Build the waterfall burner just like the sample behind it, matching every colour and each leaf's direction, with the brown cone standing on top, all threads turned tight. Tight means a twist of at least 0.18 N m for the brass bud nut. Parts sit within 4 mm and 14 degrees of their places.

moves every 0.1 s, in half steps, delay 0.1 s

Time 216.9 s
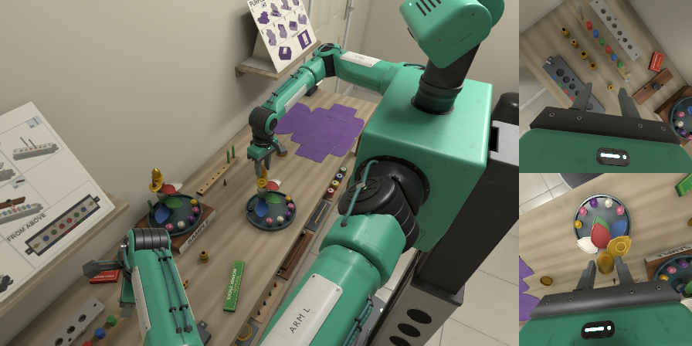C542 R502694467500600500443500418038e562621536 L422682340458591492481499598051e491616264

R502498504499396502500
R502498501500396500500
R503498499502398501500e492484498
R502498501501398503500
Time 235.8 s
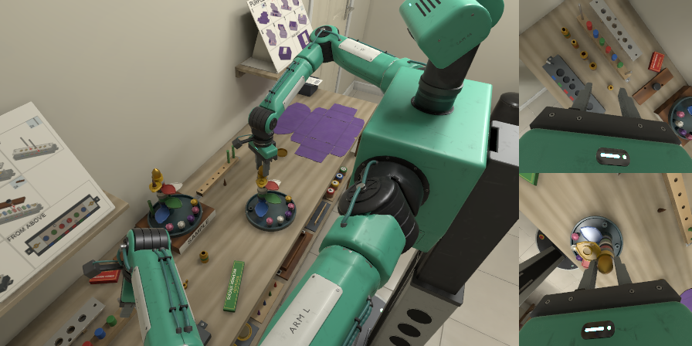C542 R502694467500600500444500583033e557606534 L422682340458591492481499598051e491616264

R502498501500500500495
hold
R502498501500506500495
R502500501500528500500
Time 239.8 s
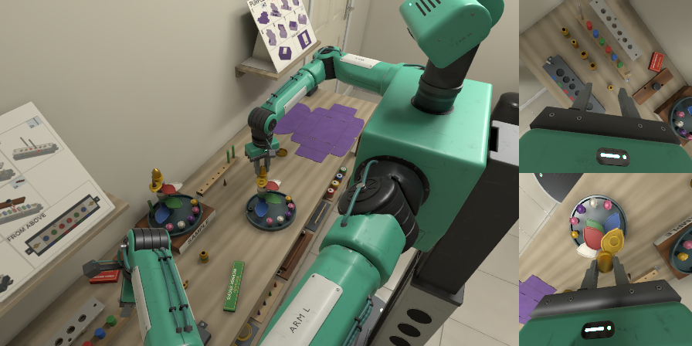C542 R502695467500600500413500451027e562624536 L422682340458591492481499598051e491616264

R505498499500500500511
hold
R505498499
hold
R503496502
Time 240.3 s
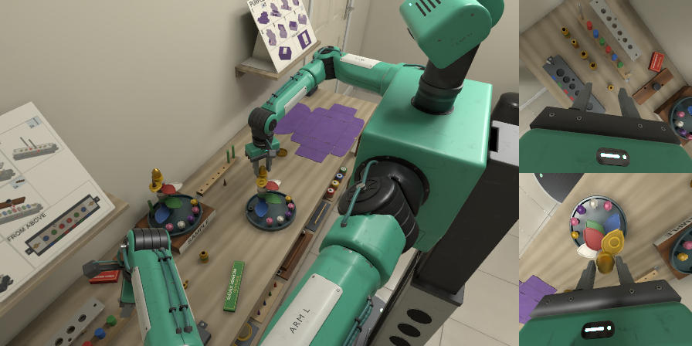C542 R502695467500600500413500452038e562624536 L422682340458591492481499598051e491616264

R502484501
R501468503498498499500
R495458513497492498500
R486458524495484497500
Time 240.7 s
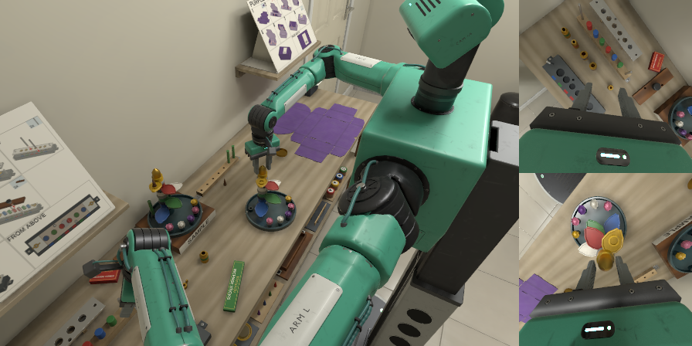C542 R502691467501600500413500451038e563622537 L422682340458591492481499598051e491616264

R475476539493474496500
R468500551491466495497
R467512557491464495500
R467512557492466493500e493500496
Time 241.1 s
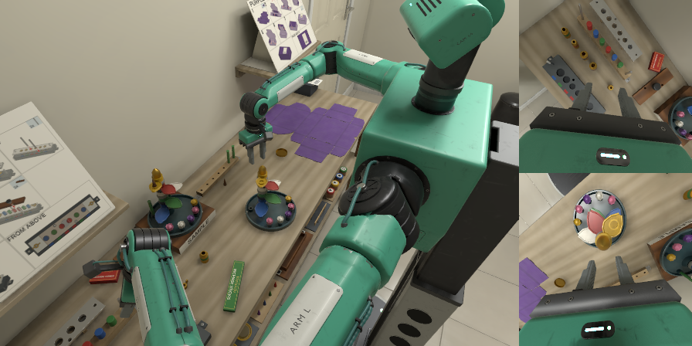C542 R496687475505600495423500436035e564620538 L422682340458591492481499598051e491616264

R469510553492466493500e486500492
R470510552493464491500e479502488
R472512548493464491500
R473512547495464493500
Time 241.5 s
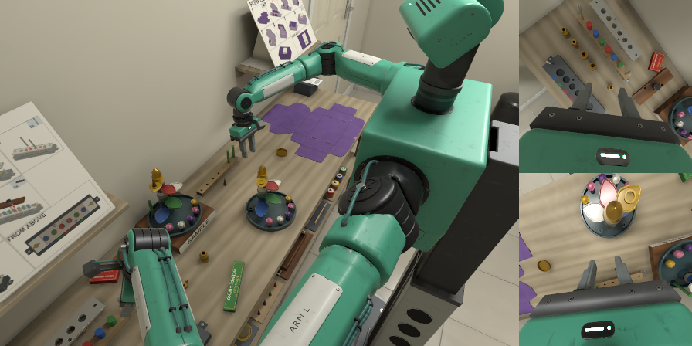C542 R489690487513599491443500418035e562620537 L422682340458591492481499598051e491616264

R476514544496464491500
R481516540496464491500
R483516537497464489500
R485516533499464490500
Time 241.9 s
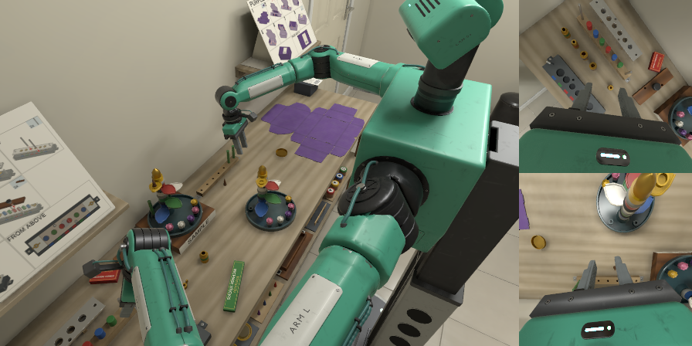C542 R482693496523597492468500405035e557622533 L422682340458591492481499598051e491616264

R487518530499464490500
R488518528499464490500
R490518524501464491500e461502468
R494520522502464489500
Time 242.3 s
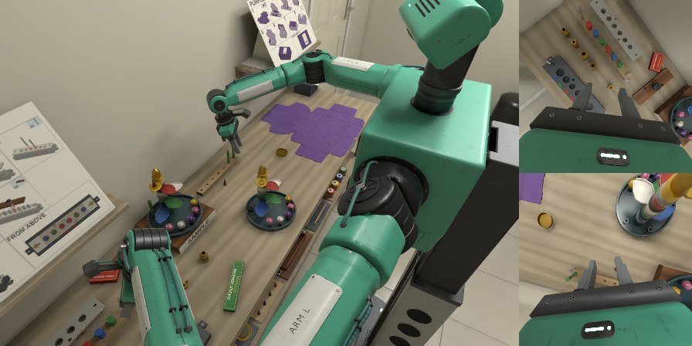C542 R479697503533595498495500400035e550623527 L422682340458591492481499598051e491616264

R495518520502464489500
R495520520502464489500
R494520522503464490500
R494520522506464490500
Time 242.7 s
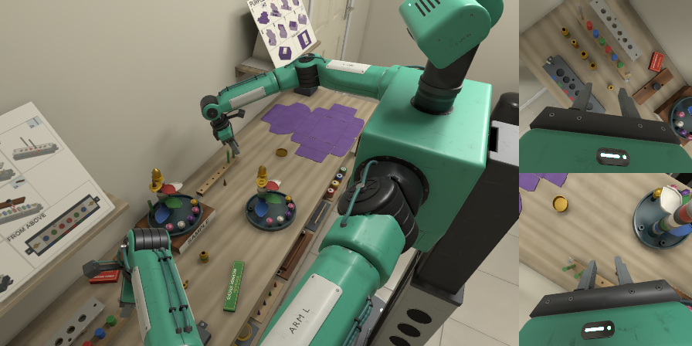C542 R476702507540591508522499402035e543624521 L422682340458591492481499598051e491616264

R491518523506464490500
R492518521505464491500
R492518521505464491500
R491518523508464491500e475506467
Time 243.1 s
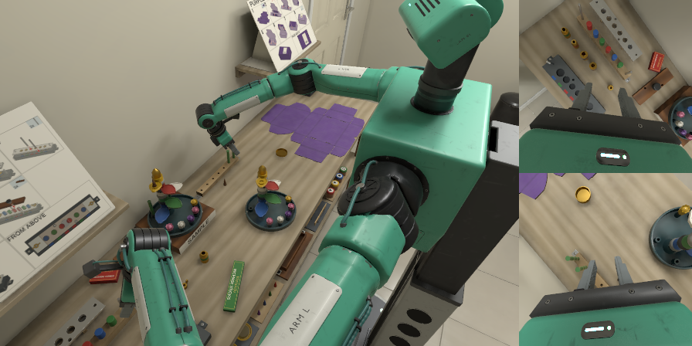C542 R474706512543587523548500412035e538626515 L422682340458591492481499598051e491616264

R490518522508466491500e480506467
R490518522507466492500e481508473
R490520522509464493500
R489518523509464493500
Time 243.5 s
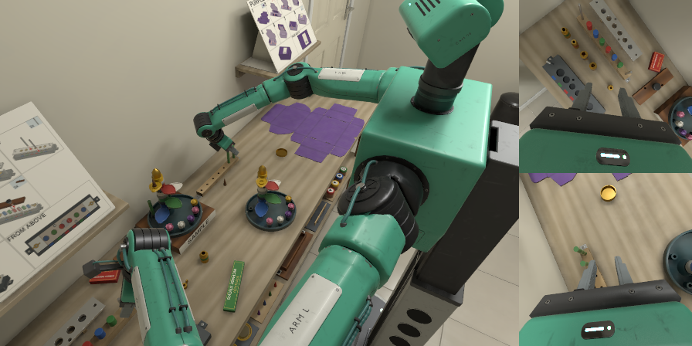C542 R471711517541583538569499428035e534628510 L422682340458591492481499598051e491616264

R490518522509464493500
R490518522510464494500
R488518521510464494500
R488518521512464495500
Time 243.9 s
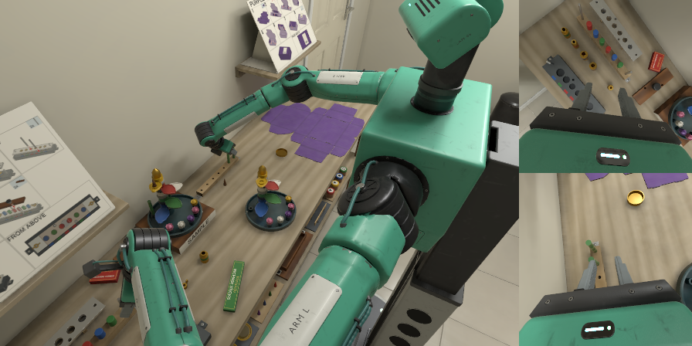C542 R468715522532578554586500450035e533629507 L422682340458591492481499598051e491616264

R489516519510470499500
R491512516507476500500
R496508511505480499500
R498504508504486498500
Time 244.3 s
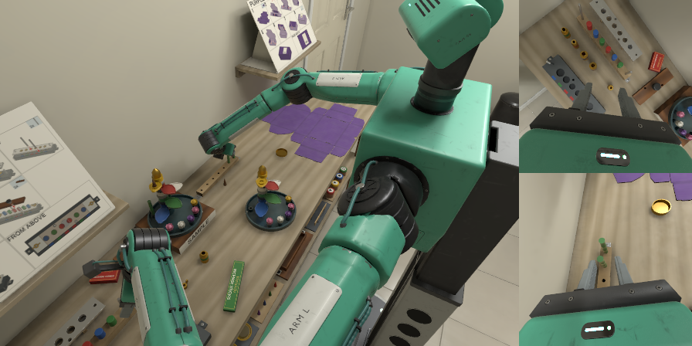C542 R465719526520573566596500471035e533631506 L422682340458591492481499598051e491616264

R499502506503492499500
R498502503502494501500
R502502501502496501500
R503500502500498500500
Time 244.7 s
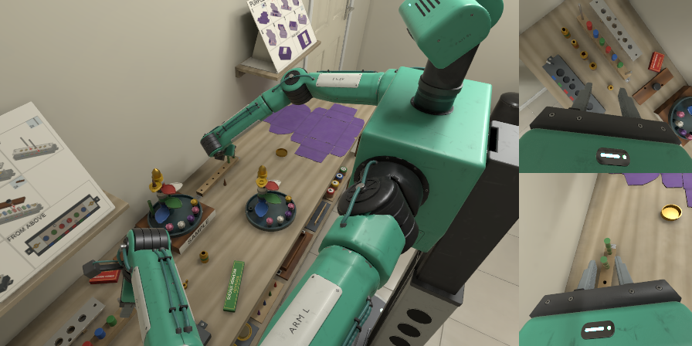C542 R464720527515571569598500479035e533631507 L422682340458591492481499598051e491616264

hold
hold
hold
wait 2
R503504506500500500496e494502490
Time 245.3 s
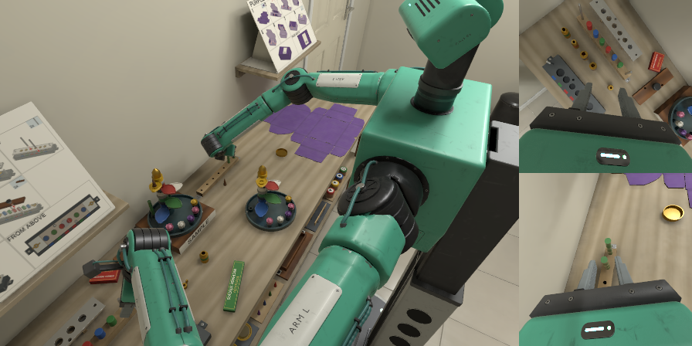C542 R464721527515571569598500479035e533631507 L422682340458591492481499598051e491616264

R504512516
R504522521502500501497
R507530520
R506528510
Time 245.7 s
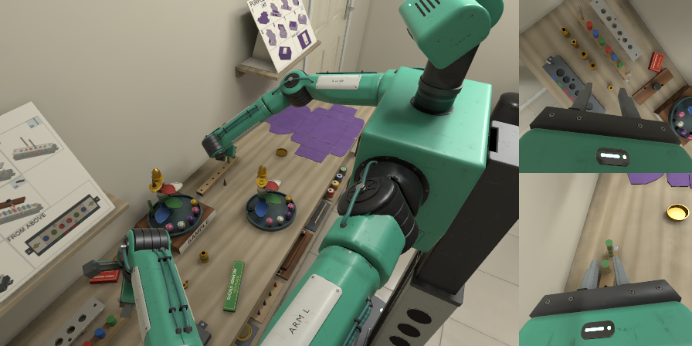C542 R464725530515570570598500479028e533633506 L422682340458591492481499598051e491616264

R504520505
R504512500
hold
hold
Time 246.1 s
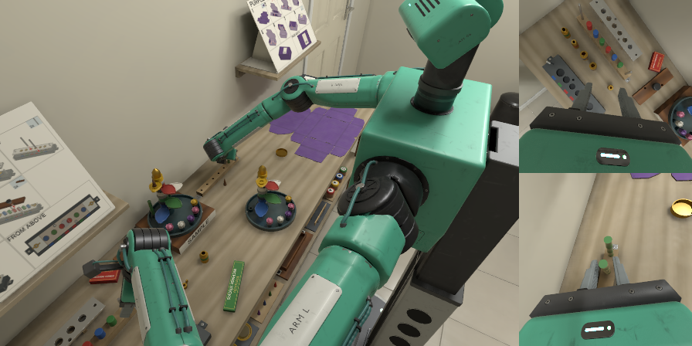C542 R464729531515570570598500479028e533637504 L422682340458591492481499598051e491616264

R502498501500500500496
hold
R503498499500500500496
hold
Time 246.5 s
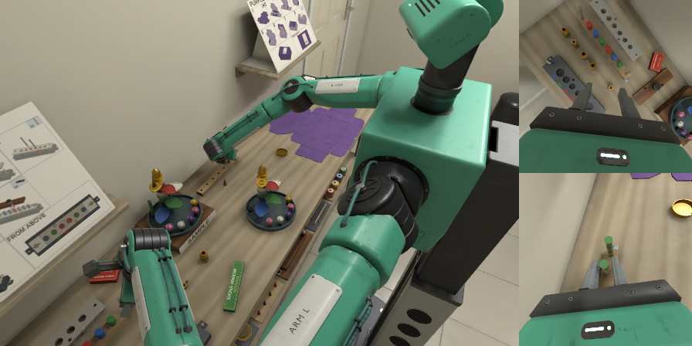C542 R464729531515570570598500479020e533637504 L422682340458591492481499598051e491616264

R503498499499498502496
hold
R503496502500500500496
hold
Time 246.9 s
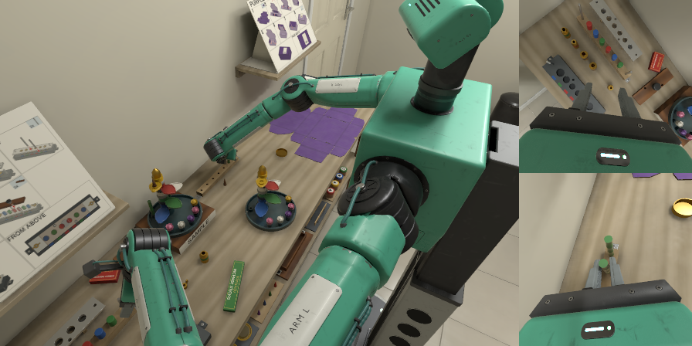C542 R464729531514571569598500480012e533637504 L422682340458591492481499598051e491616264

R503498499500500500497
hold
R504498500500500500497
R503498502500500500497
hold
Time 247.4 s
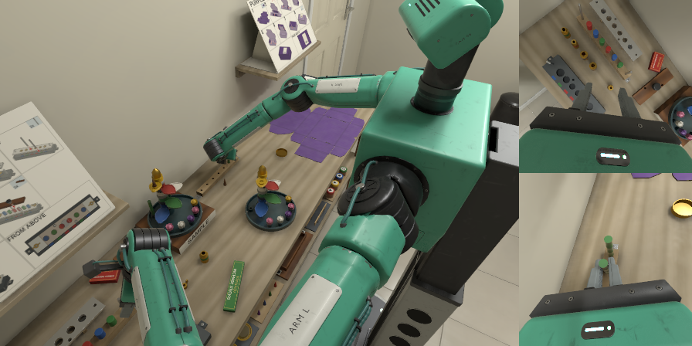C542 R464729531514570570598500480012e533637504 L422682340458591492481499598051e491616264

hold
hold
R503486499
R503470499
R504454498
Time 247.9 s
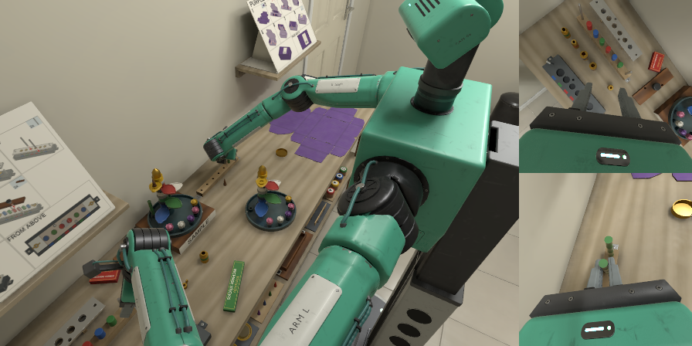C542 R464728531514570570598500480012e533636504 L422682340458591492481499598051e491616264

R505450487
R507462453500494500500e495464504
R511480418500490500500
R512492400500488500500
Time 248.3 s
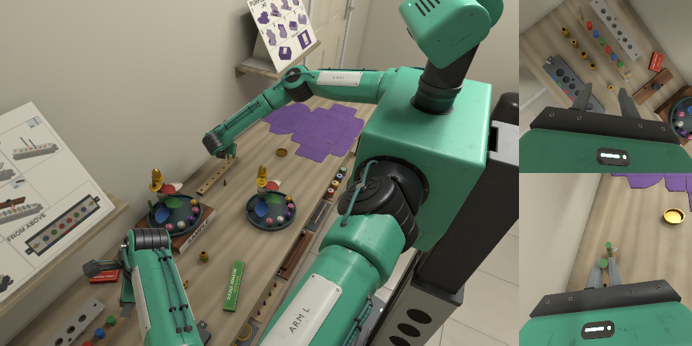C542 R465719527513570570598500482012e534628508 L422682340458591492481499598051e491616264

R513494399498488499500
R513494399498488499500
R513494399500488500500e476496465
R513494399500488500500
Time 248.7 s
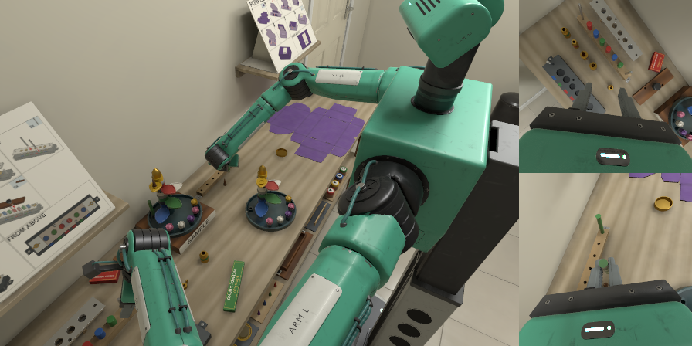C542 R467717504506571570600500492012e531626505 L422682340458591492481499598051e491616264

R511494398500488500500
R513494399500488500500
R515496400500488500500
R521496401500488500500e477504452
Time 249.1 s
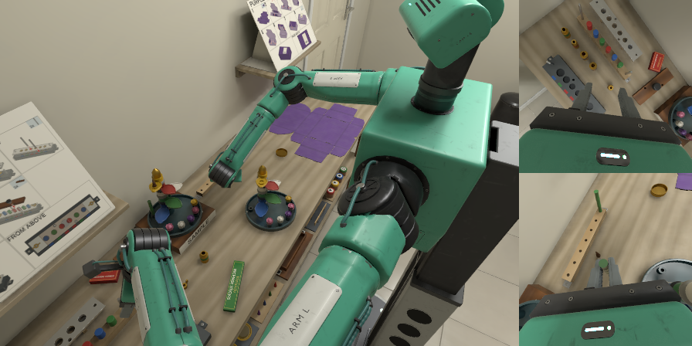C542 R469716482499570571600500501012e526626497 L422682340458591492481499598051e491616264

R531498404500488500500e479502453
R546502413498488499500
R563508428498486499500
R567514453500488500500
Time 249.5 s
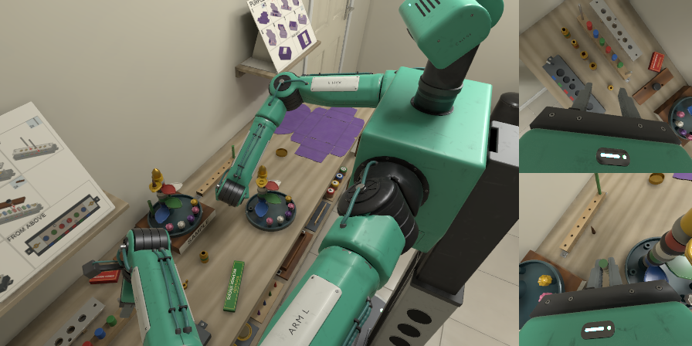C542 R476716461493571570599500511012e522627488 L422682340458591492481499598051e490616264

R562518474500490500500
R549516484500492500500
R536512491500494500500
R526508495
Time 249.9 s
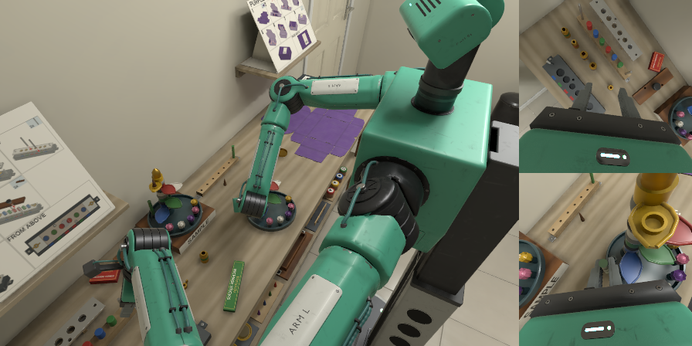C542 R488720453486571570598500519012e523630488 L422682340458591492481499598051e490616264

R518504497500498500500
R512502500
R506500501
hold
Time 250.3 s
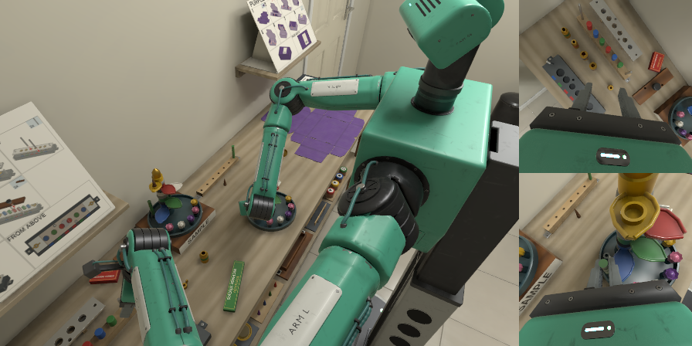C542 R492721452485571569598500521012e523631488 L422682340458591492481499598051e490616264

hold
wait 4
R500500512
R498500527e501488510
R494500543e506486522
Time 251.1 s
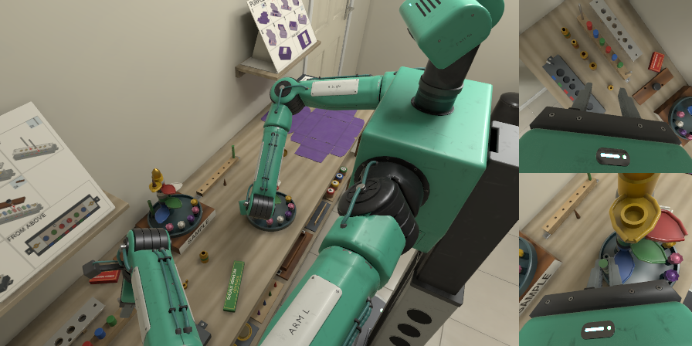C542 R492722454485571569598500521012e524631489 L422682340458591492481499598051e490616264

R492502549e510492527
R496504539
R497506524
R498508511
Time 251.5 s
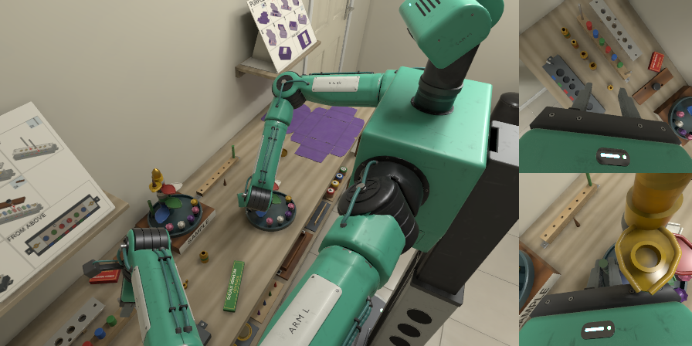C542 R490723462485571569598500521012e525628494 L422682341458591492481499598051e490616264

R500510504
R501514503
R502516504
R503518502
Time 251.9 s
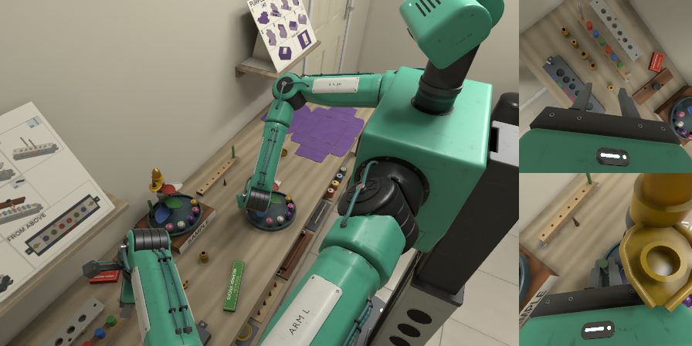C542 R490726463485571569598500521012e526630495 L422682340458591492481499598051e490616264

R504516500
R503508499
hold
hold
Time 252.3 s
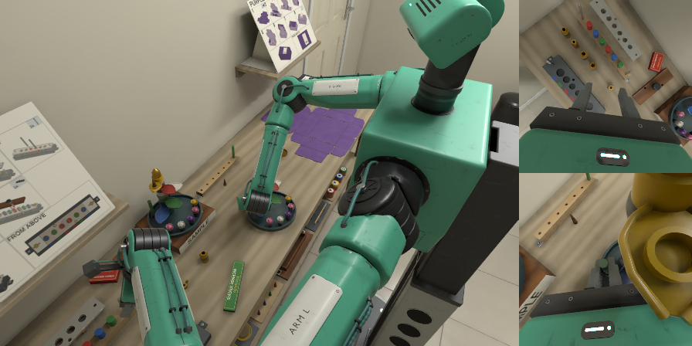C542 R490728464485570569598500521012e526632494 L422682340458591492481499598051e490616264

hold
hold
R502502501500500500512
hold
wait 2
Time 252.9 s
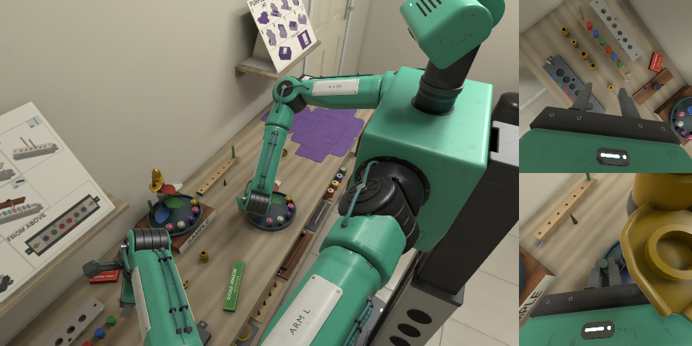C542 R490728464485570570598500521012e526632493 L422682340458591492481499598051e490616264

hold
hold
R504498500
hold
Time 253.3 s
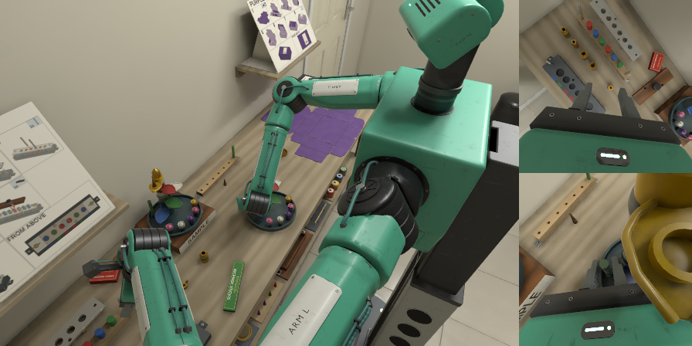C542 R490729464485570570598500521024e526633493 L422682340458591492481499598051e490616264

R503492495
R505482484
R504474477
R504470474
